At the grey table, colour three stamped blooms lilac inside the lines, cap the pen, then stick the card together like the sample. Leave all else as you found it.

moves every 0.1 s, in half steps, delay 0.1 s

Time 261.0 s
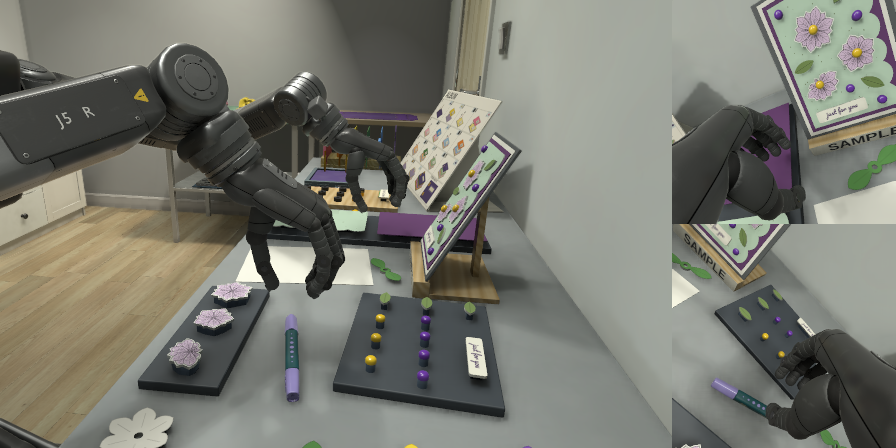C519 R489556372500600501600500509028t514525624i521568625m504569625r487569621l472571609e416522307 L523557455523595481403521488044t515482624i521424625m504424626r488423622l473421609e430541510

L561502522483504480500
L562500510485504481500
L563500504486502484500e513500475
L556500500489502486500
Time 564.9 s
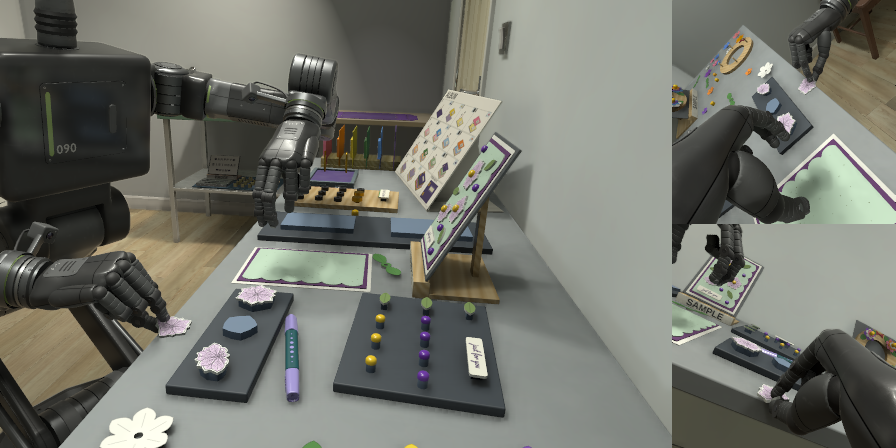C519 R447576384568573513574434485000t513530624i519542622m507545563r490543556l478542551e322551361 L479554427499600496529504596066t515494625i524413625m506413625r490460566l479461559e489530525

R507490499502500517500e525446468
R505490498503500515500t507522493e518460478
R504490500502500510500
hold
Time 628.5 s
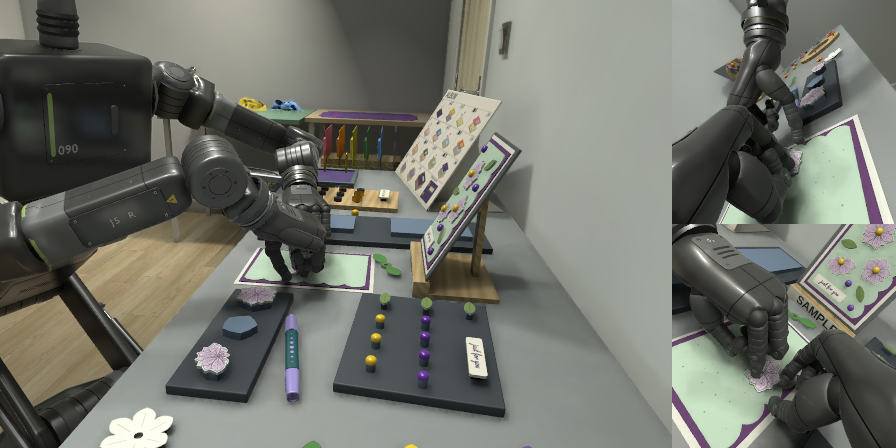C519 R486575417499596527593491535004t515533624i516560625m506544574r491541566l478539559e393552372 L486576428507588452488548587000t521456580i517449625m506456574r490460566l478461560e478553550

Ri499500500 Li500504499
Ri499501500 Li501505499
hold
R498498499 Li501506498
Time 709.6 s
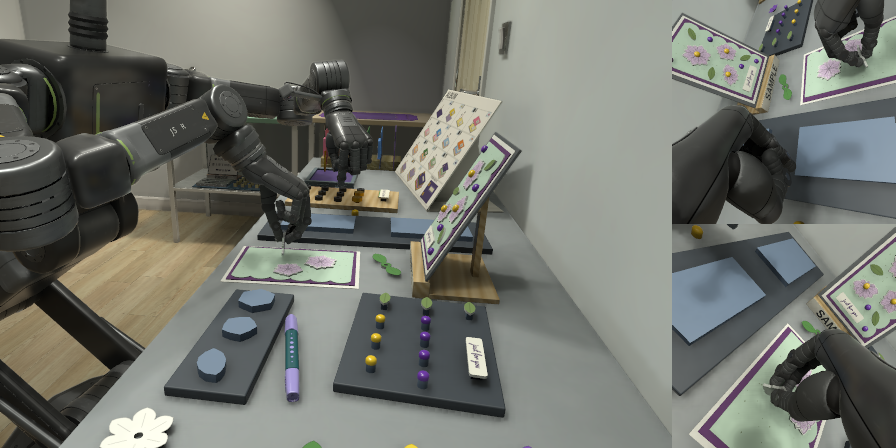C519 R480570444502600498599498515000t514541624i523555625m506555625r490541562l479540556e418535371 L504557486500600500459501591000t521456580i517452624m507456574r490460566l478461560e473529581

R490500502504500466500t501511496l500500498
R485502499505500469500r499500497l500500498
R486504497506500471500l500501498
R490504497505500482500l500501498
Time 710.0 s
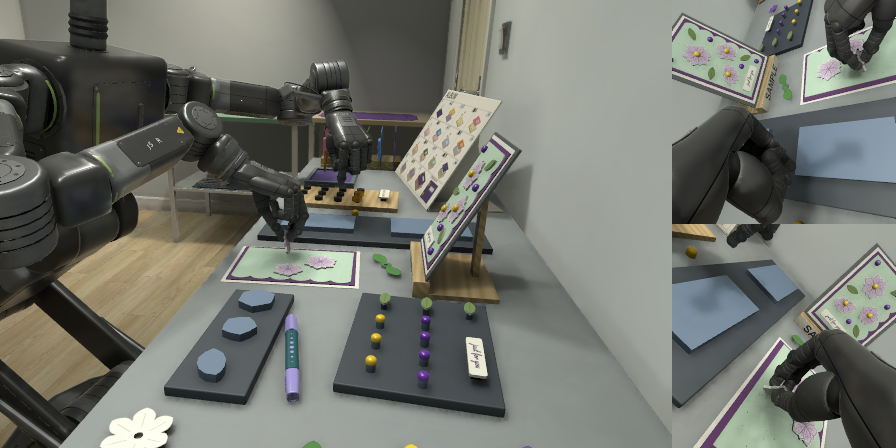C519 R479570444524597501596476514000t515542624i523554625m506554625r490541558l479540553e411540368 L504557486500600500459501591000t521456580i517452624m507456574r490460566l478461560e473529581

R496504500r500501499
R499502502
Rt501508497i499496498m500496498r500501499
Rt500503499i500499499m500499499r499500500
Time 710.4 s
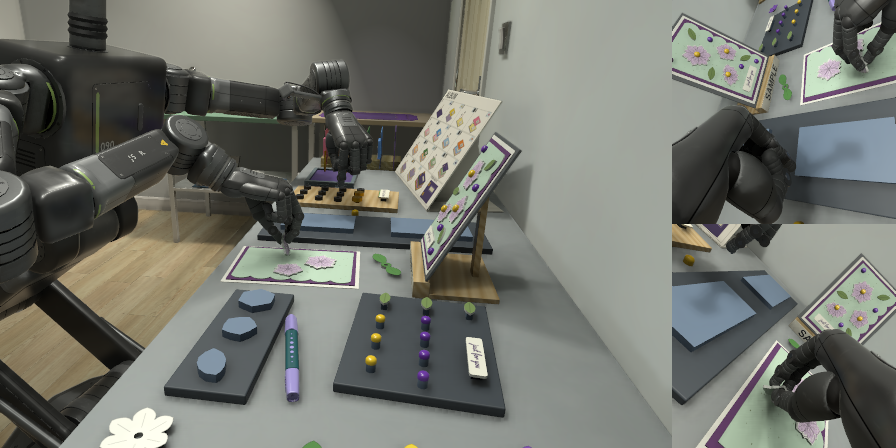C519 R479571444530596502594470514000t515542624i523554625m506554625r490542557l478541552e409542367 L504557486500600500459500591000t521456580i517452624m507456574r490460566l478461560e473529581

Rt500499500i500501500m500501500r500499500
R498498499t500499500i500502500m500502500
Rt500498500i500502500m500502500
Rt500498500i500503500m500503500
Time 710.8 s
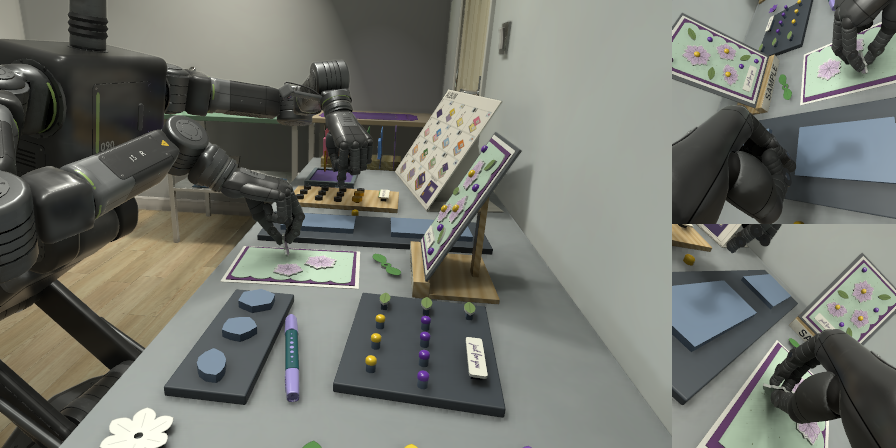C519 R479571444529596502594470514001t514540624i523556625m506556625r490541557l478541552e409542367 L504557486500600500459500591000t521456580i517452624m507456574r490460566l478461560e473529581

Rt500493500i500505500m500505500r500500502l500500502
Rt500486499i500510500m500511500r500500504l501498503
Rt501484499m500508500r500499503l500498505
Rt501486499r500500506l500499503
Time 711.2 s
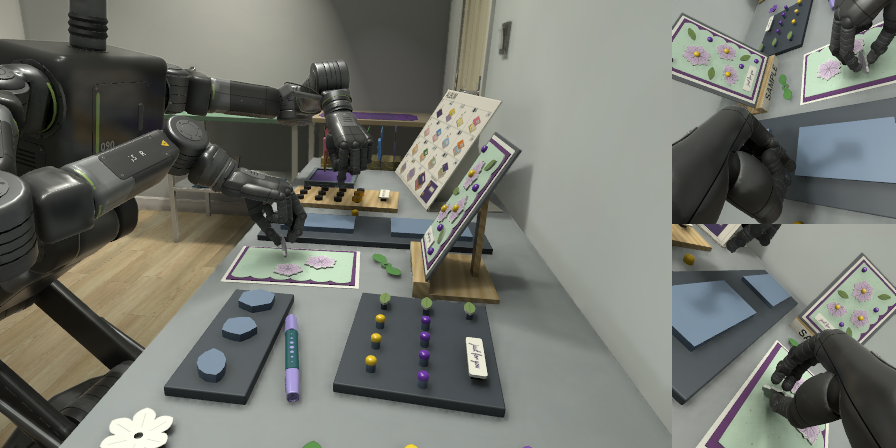C519 R479571444529596502595471514017t514531624i524563625m507564625r490541560l479540554e409542367 L504557486500600500459501591000t521456580i517452624m507456574r490460566l478461560e473529581

Rt501491500l500500503
Rr500500504l500501503
Rt500499500m500501500r500500502l501500502
Rt500501500r500500502l501500502
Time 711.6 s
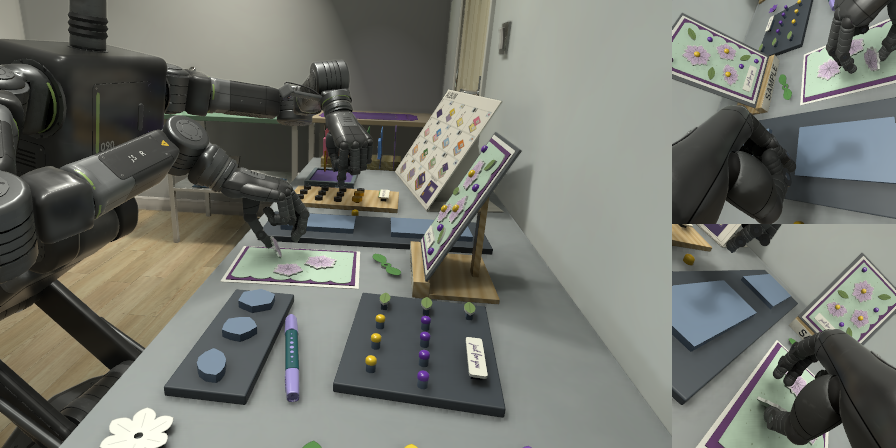C519 R479571444529596502595471514031t515520624i524567625m507566625r490540565l478540558e409542367 L504557486500600500459500591000t521456580i517452624m507456574r490460566l478461560e473529581

Rt500503500
Rt500504501
Rt500505501
Rt499504501
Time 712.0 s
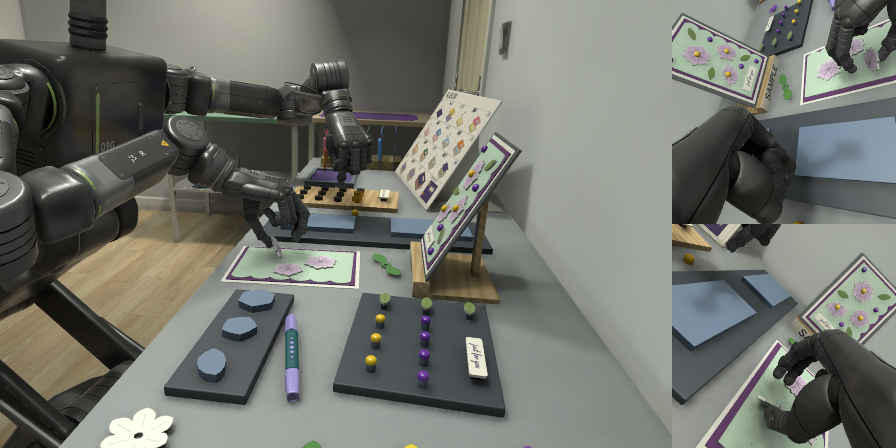C519 R479571444529596502595471514029t516523624i524567625m507567625r490540566l479539559e409542367 L504557486500600500459500591000t521456580i517452624m507456574r490460566l478461560e473529581

Rt499504500
Rt499503500
hold
R500498500
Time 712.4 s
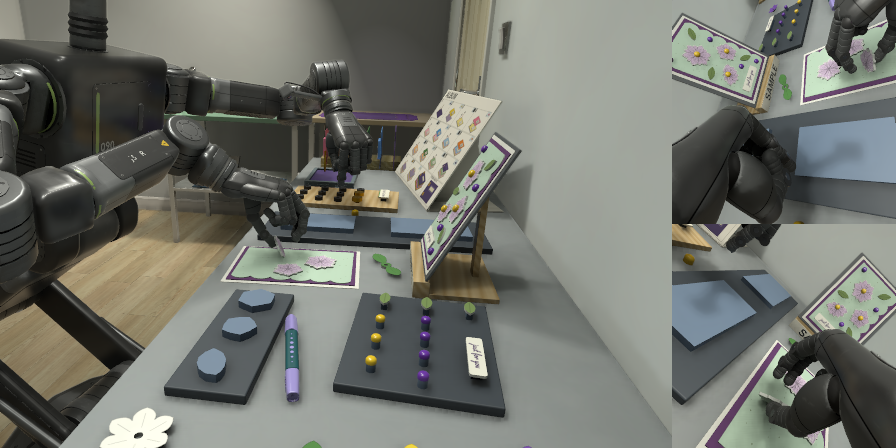C519 R479571444529596502595471514025t515527624i524567625m507567625r490540566l479539559e409542367 L504557486500600500459501591000t521456580i517452624m507456574r490460566l478461560e473529581

R502496501
R504496502
R504496502
R504496500t500499500
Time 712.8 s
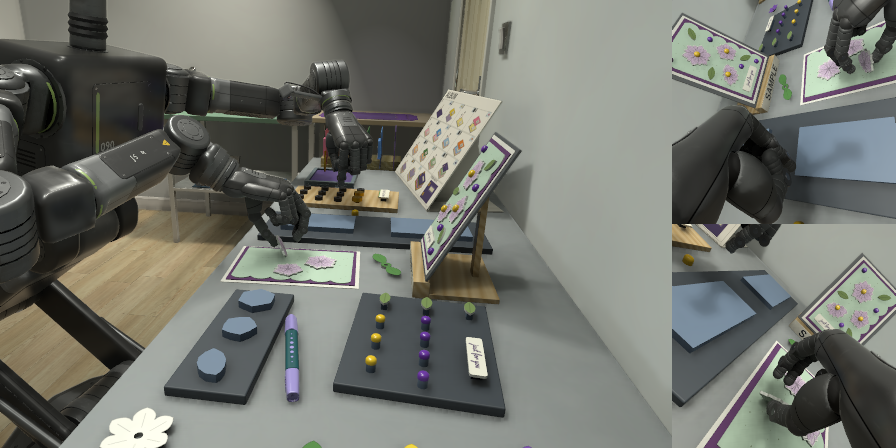C519 R480571444529596502595471514024t515528624i524567625m507567625r490540566l479539559e410541368 L504557486500600500459500591000t521456580i517452624m507456574r490460566l478461560e473529581

R504496500
R504496500
R504496502t501499500
hold
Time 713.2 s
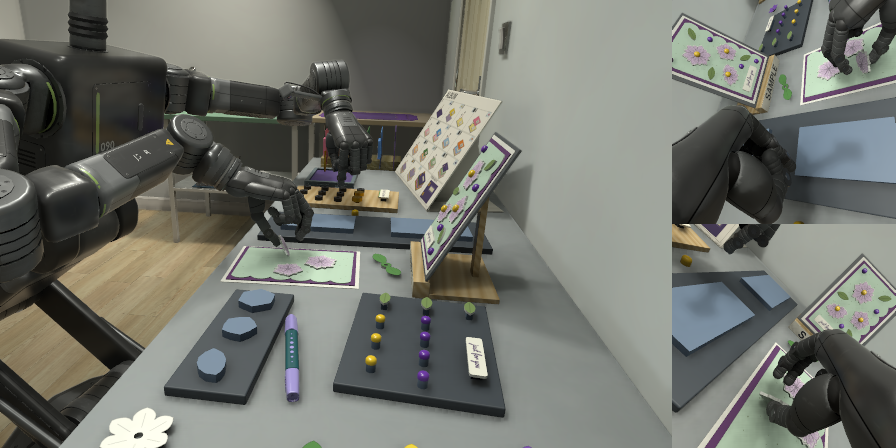C519 R481570444529596502595471514025t515527624i524567625m507567625r490540566l479539559e410541368 L504557486500600500459500591000t521456580i517452624m507456574r490460566l478461560e473529581

hold
hold
R498496499
R499494497
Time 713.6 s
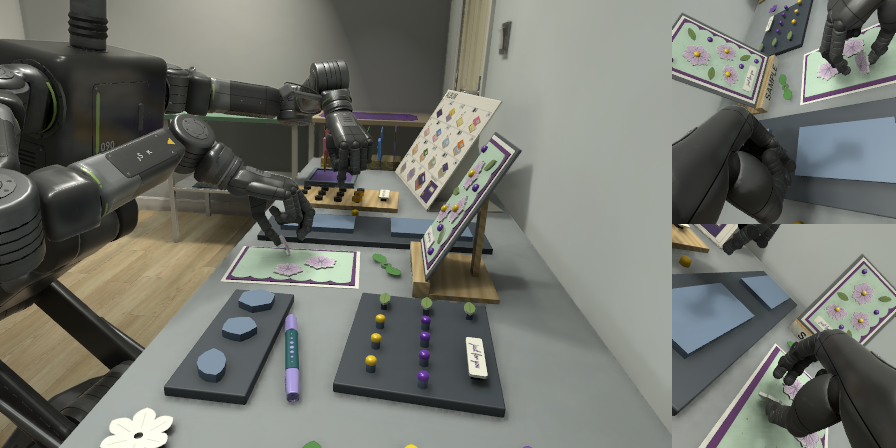C519 R481570445529596502595471514025t515527624i524567625m507567625r490540566l479539559e411541368 L504557486500600500459501591000t521456580i517452624m507456574r490460566l478461560e473529581

R500492496
R499492493
R497492494
R496494495
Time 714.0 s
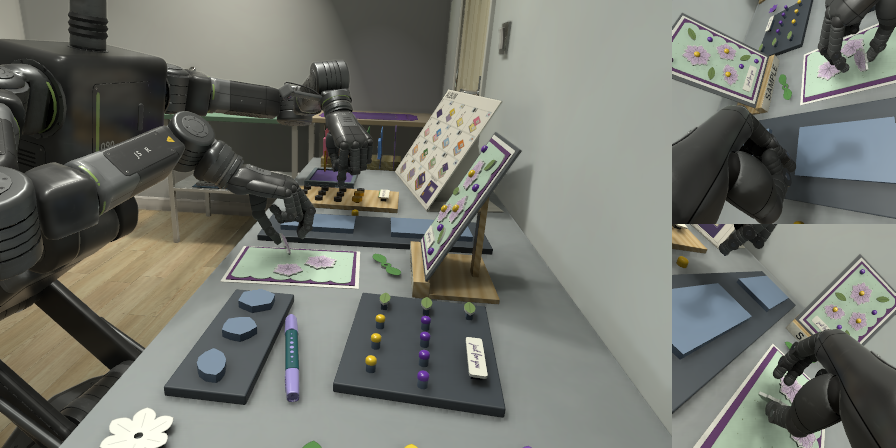C519 R481569443529596502595471514025t515527624i524567625m507567625r490540566l479539559e410540367 L504557486500600500459501591000t521456580i517452624m507456574r490460566l478461560e473529581

R495496497
R495498497t499500500
R492500498499500502500
R489504499498500504500
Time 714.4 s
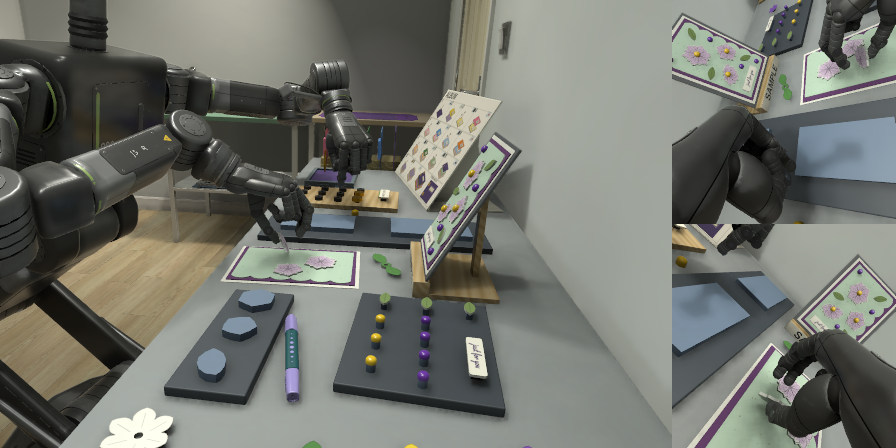C519 R480569443529596502595471514025t515527624i524567625m507567625r490540566l479539559e409540367 L504557486500600500459500591000t521456580i517452624m507456574r490460566l478461560e473529581

R489506499498500504500
R489506499499500506500e501492498
R491506500499500506500
R492506498499500506500
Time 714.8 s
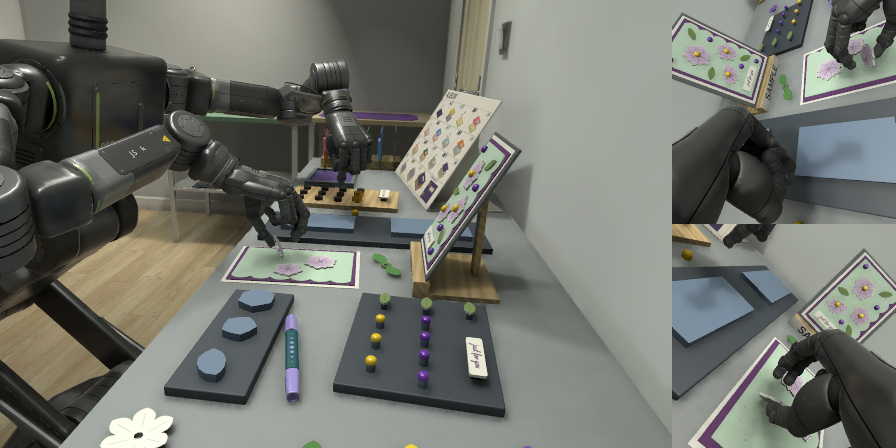C519 R478570443526597501596475514025t515527624i524567625m507567625r490540566l479539559e409539366 L504557486500600500459501591000t521456580i517452624m507456574r490460566l478461560e473529581

R492508498499500506500t500501500
R494506499499500506500
R494506499499500506500
R496506500
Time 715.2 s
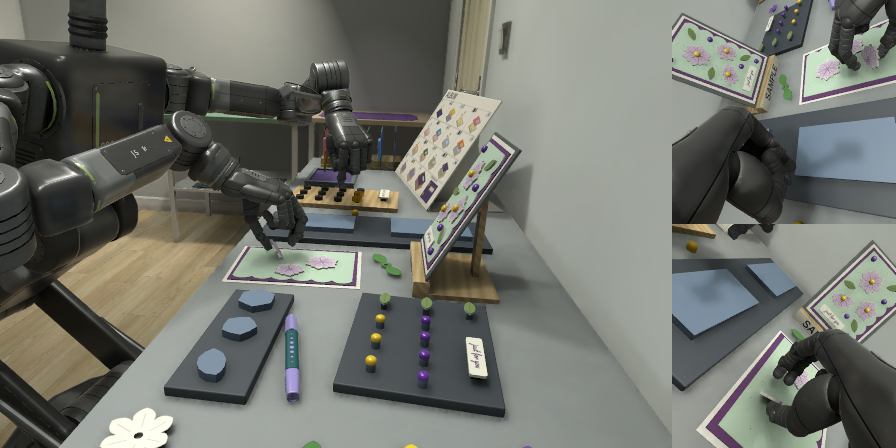C519 R477572442521598501597479515024t515527624i524567625m507567625r490540566l479539559e409539367 L504557486500600500459500591000t521456580i517452624m507456574r490460566l478461560e473529581

R496506500498500504500t501500500
R496506500498500504500
R496504500
R497502501501500503500t500499500
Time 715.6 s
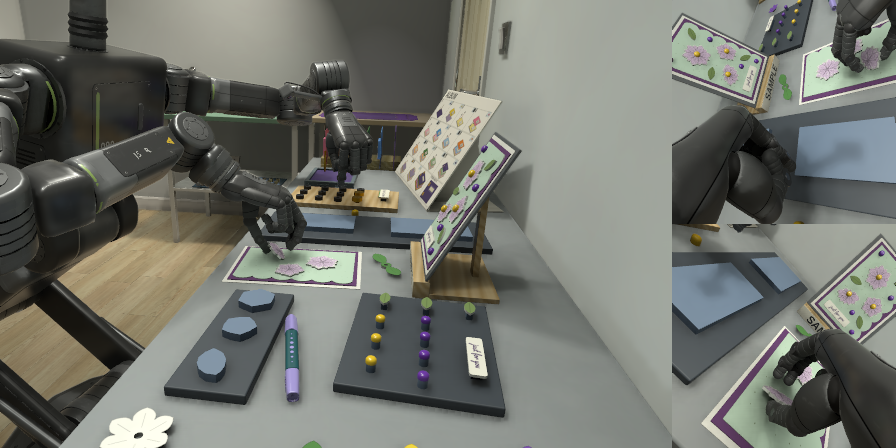C519 R476574442519598500597481515024t515527624i524567625m507567625r490540566l479539559e410539367 L504557486500600500459500591000t521456580i517452624m507456574r490460566l478461560e473529581

hold
R498498499
hold
hold
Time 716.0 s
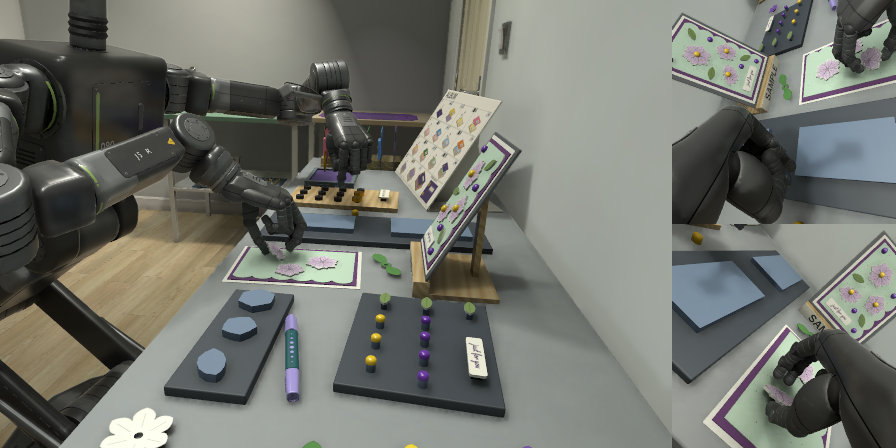C519 R476574442518598500597482515025t515527624i524567625m507567625r490540566l479539559e410539367 L504557486500600500459501591000t521456580i517452624m507456574r490460566l478461560e473529581

hold
R499498502498500504500
R504500502497500505500
R505500503497500510500t499500500
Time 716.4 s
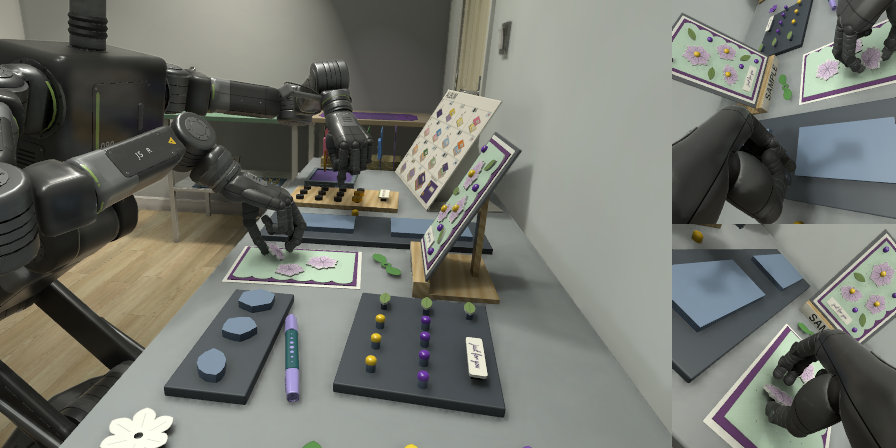C519 R477574442515599499598485515025t515526624i524567625m507567625r490540566l479539559e411539367 L504557486500600500459500591000t521456580i517452624m507456574r490460566l478461560e473529581

R507500504498500512500
R507498504498500512500
R505500503499500511500
R504500502498500508500
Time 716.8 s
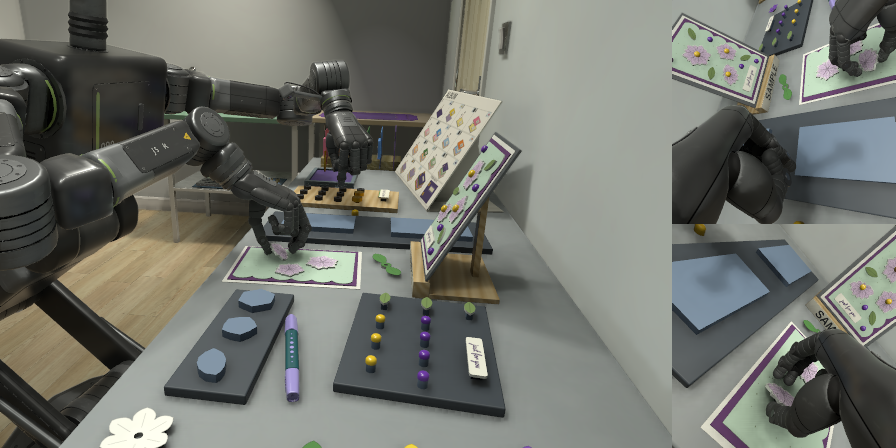C519 R478575443507600498599493515025t515526624i524567625m507567625r490540566l479539559e414538369 L504557486500600500459500591000t521456580i517452624m507456574r490460566l478461560e473529581

R504498502499500506500
R501498503t500501500
hold
hold
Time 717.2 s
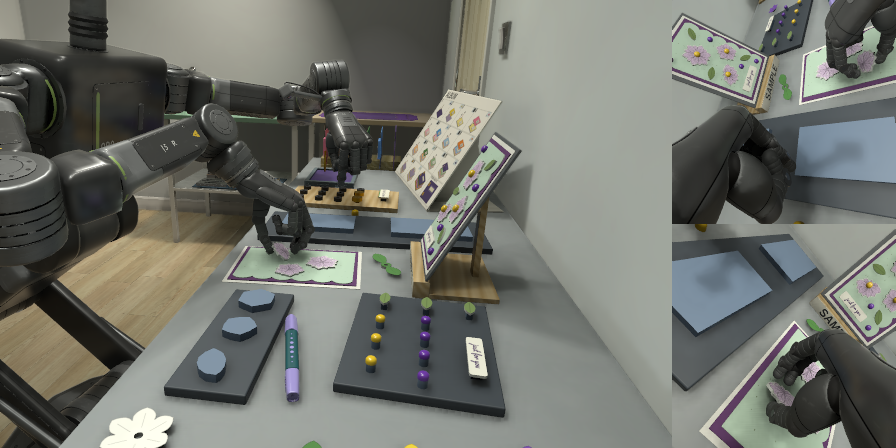C519 R479575443505600497599496515025t515527624i524567625m507567625r490540566l479539559e416537370 L504557486500600500459501591000t521456580i517452624m507456574r490460566l478461560e473529581

Rt501500500
hold
Rt501497500i500503500m500503500
R502498501t500496500
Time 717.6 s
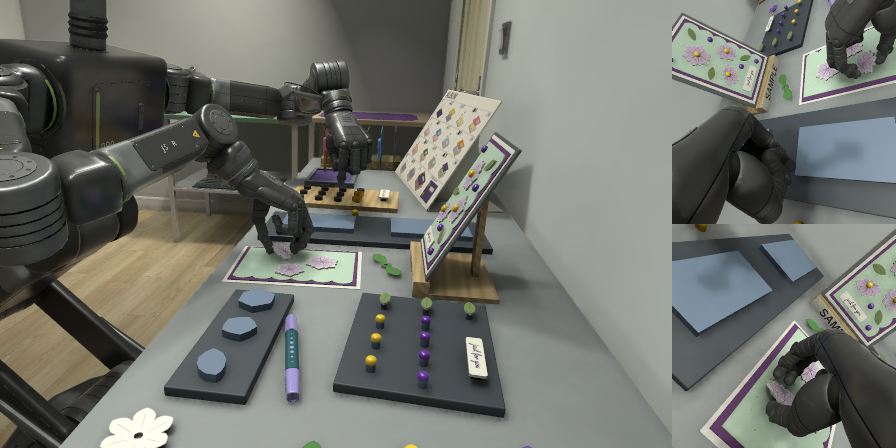C519 R478575443505600497599496515027t515526624i524568625m507568625r490540566l479539559e416537370 L504557486500600500459501591000t521456580i517452624m507456574r490460566l478461560e473529581

R504498500t500493499i500505500m500505500
R504498500
R504498502t500493499i500505500m500504500
Rt500494500
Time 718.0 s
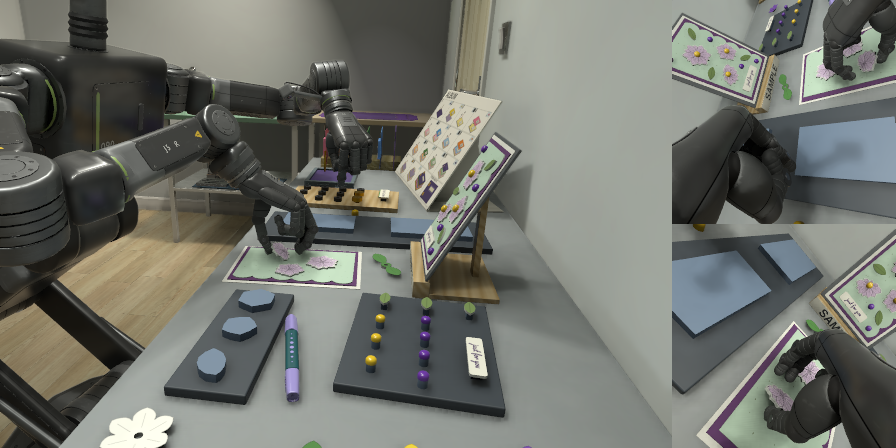C519 R480575443505600497599496515038t515520624i524572625m507573625r490540566l479539559e416537371 L504557486500600500459500591000t521456580i517452624m507456574r490460566l478461560e473529581

R504498502t500493500i500505500m500505500
R504496502t500494500
R504496502t500493500i500504500m500505500
R504498502i500503500
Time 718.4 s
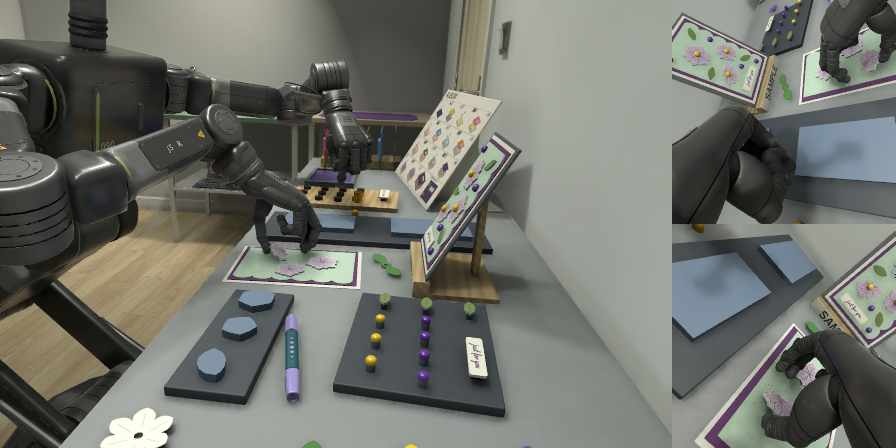C519 R481575444505600497599496515050t515512624i524577625m507578625r490540566l479539559e417537371 L504557486500600500459501591000t521456580i517452624m507456574r490460566l478461560e473529581

hold
R500498500t500500501
Rt500501501
Rt500502501
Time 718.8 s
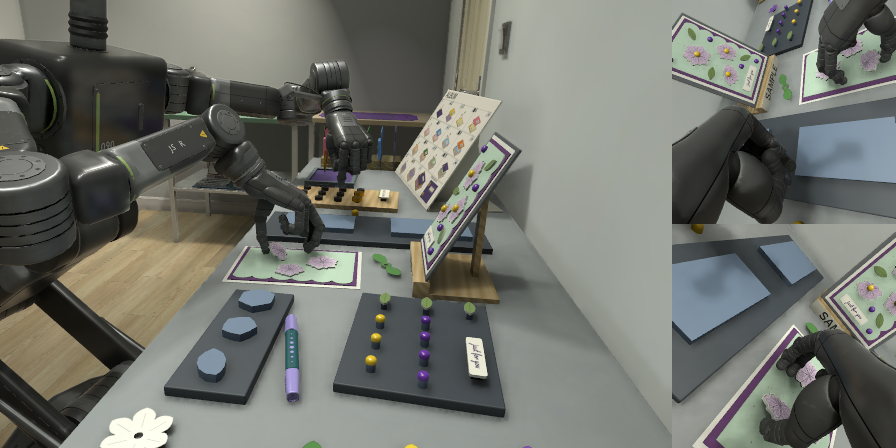C519 R481575444505600497599496515055t515510624i524579625m507579625r490540566l479539559e417537371 L504557486500600500459501591000t521456580i517452624m507456574r490460566l478461560e473529581

Rt500503500
Rt500503500
Rt500503500
hold
